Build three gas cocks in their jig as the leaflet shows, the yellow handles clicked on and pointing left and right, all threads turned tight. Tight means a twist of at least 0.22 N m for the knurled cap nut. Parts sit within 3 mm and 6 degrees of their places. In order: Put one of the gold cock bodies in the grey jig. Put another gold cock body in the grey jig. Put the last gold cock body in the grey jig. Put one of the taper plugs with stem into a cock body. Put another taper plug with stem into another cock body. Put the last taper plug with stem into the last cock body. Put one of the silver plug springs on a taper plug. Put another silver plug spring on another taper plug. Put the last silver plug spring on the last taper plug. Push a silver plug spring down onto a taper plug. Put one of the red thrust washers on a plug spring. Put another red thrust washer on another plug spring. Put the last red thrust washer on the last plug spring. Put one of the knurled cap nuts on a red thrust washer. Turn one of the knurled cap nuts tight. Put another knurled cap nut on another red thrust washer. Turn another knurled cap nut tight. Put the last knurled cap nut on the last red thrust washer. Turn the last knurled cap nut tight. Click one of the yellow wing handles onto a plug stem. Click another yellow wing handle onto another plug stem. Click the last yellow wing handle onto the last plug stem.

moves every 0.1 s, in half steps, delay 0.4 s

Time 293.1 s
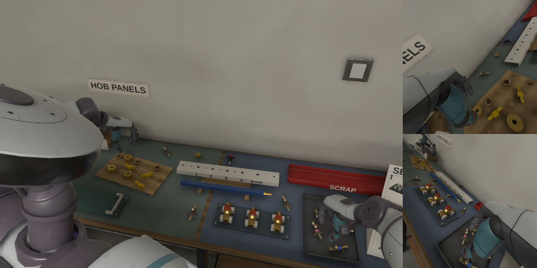C536 R597720416492599509482490598028t521524653i522591655m509554593e600622284 L413720528501600500436500423044t521474653i534410655m509410655e309637441

hold
hold
L502518501
L502536501
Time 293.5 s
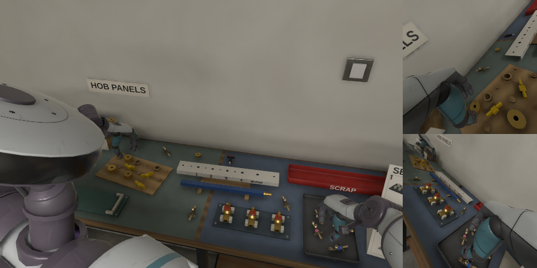C536 R597720417492599509482490598028t521524653i522591655m509554593e600622284 L413726529500600500437500423044t521474653i534410655m509410655e310639442

L500546500
L501540503
L500528500
L501516498
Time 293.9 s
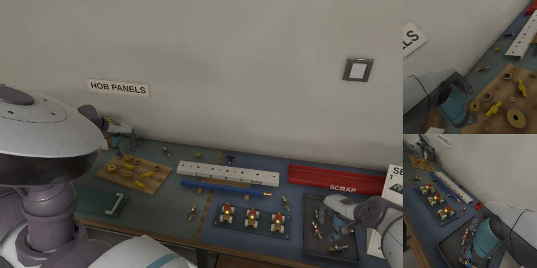C536 R597720416492599509482490598028t521524653i522591655m509554593e600622284 L413727529500600500437500423044t521474653i534410655m509410655e310640442

L500504500
hold
hold
Lm501499499
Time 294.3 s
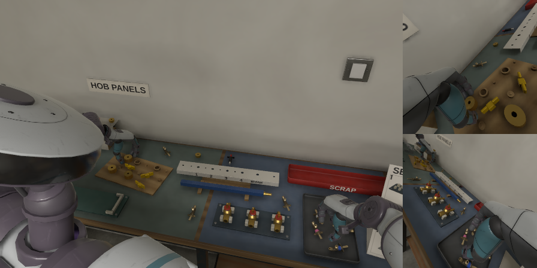C536 R597720417492599509482490598028t521524653i522591655m509554593e600622284 L413736529500600500437500423044t521474653i534410655m509410655e311643443

Lt500499500i500502500m501502499
Lt500496500i500505500m500505500
Lm500504500
Lt500495500i500505500m500504500
Li500505500m500505500
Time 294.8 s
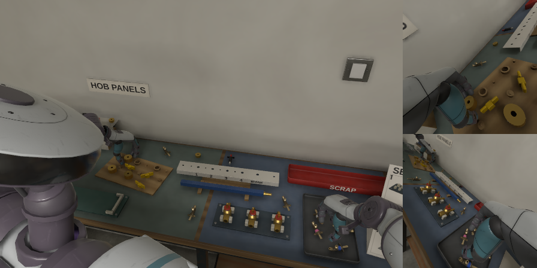C536 R597720416492599509482490598028t521524653i522591655m509554593e600622284 L413736529500600500437500423044t521474653i534410655m509410654e312643443

Lt500495500i500505500
Lt500495500i500505500m500499500
Lt500494500i500505500m500498500
Lt500493500i500502500
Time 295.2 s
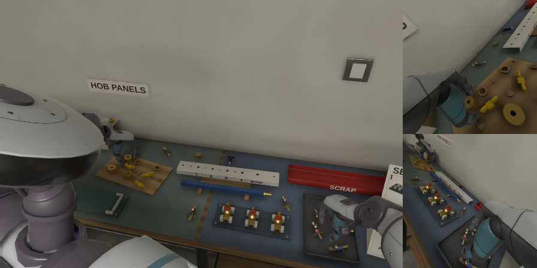C536 R597720416492599509482490598028t521524653i522591655m509554593e600622284 L413736528500600500437500423038t521473653i534415655m509414654e312643443

Lt500492500i500500499
Lt501494499i499502500m500501500
Lt501489497i499506499m500504499
Lt501485496i499509498m499506498
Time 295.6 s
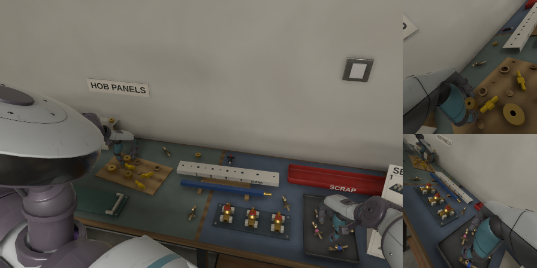C536 R597720416492599509482490598028t521524653i522591655m509554593e600622284 L413736528500600499437499423034t521471654i534420655m509415654e312643443

Lt501484496m499506498
Li499509497m500506498
hold
hold
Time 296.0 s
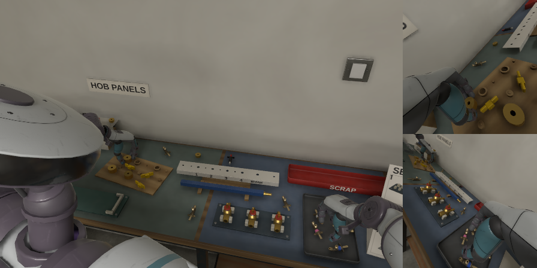C536 R597720416492599509482490598028t521524653i522591655m509554593e600622284 L413736528500600499437499423029t521468653i534421655m509417654e312643443

L499498502t502485497
L499488502
L500466500t502487497i499507498m499504499
L503438499t502490498i499506499m499503499
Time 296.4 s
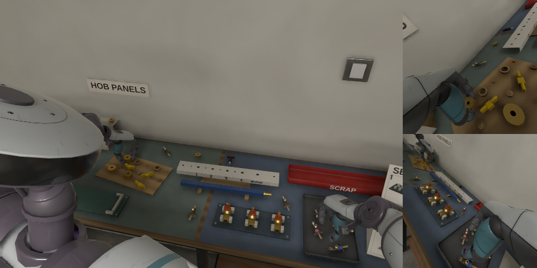C536 R597720416492599509482490598028t521524653i522591655m509554593e600622284 L413736529500600500437499423027t521467653i534422654m509418654e312643443

L509410493t502489498
L520396482500498500500t502488497i498507498m500505498
L549418460500494500500t502486497i498508498
L578454437500490500500i498509497e513504512
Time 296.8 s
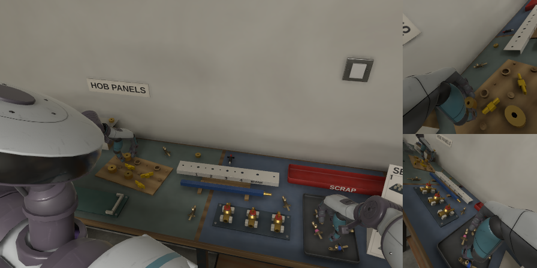C536 R597720417492599509482490598028t521524653i522591655m509554593e600622284 L413732529500600500437500423027t521467653i534422654m509418654e311642443

L595484427500488500500e528522522
L598492424500488500500e538532529
L597502421498488499500
L597500421498488499500
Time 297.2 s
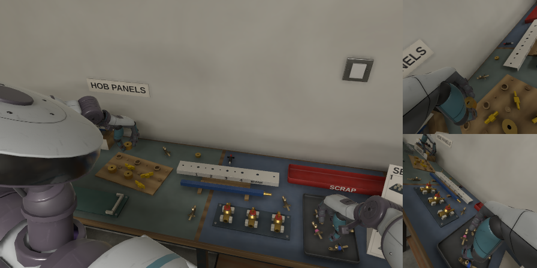C536 R597720416492599509482490598028t521524653i522591655m509554593e600622284 L420714523500600500439500421027t521467653i534422655m509418654e309637441

L597496421500488500500
L598500419500488500500
L598502419500488500500e584558539
L599500422500488500500e593558538
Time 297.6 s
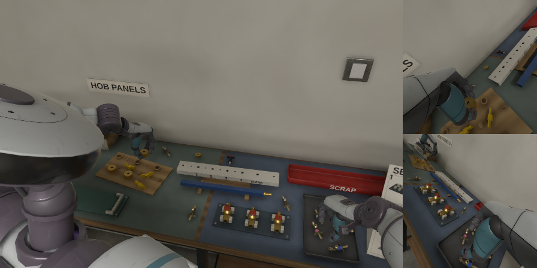C536 R597720416492599509482490598028t521524653i522591655m509554593e600622284 L440713507501600500446500416027t521467653i534422655m509418654e316643447

L599498422500488500500e602560535
L597500421499488502500e611562530
L597500421499488502500e619560527
L597498421500488500500e625558521
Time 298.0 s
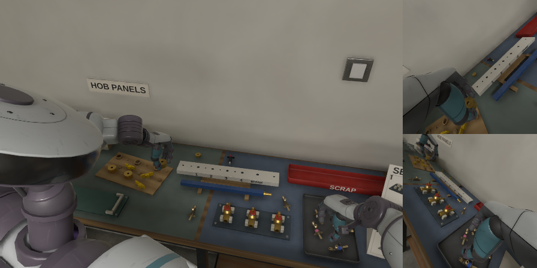C536 R597720416492599509482490598028t521524653i522591655m509554593e600622284 L460713491501600500455501411027t521467653i534422655m509418654e330656454

L596502418500488500500e630556514
L597498421500488500500e635550508
L599498422500488500500e640544501
L594504424499490502500e635540493
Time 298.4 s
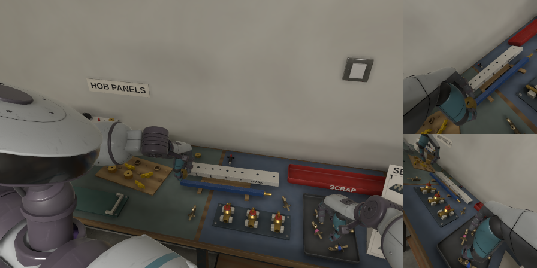C536 R597719417493599509482490598028t521524653i522591655m509554593e600622284 L481713475501600500463500407027t521467653i534422655m509418654e353668461

L573514437499492502500e606534485
L552520458502494501500e569526485
L526524478e535518488
L508520490e511512494
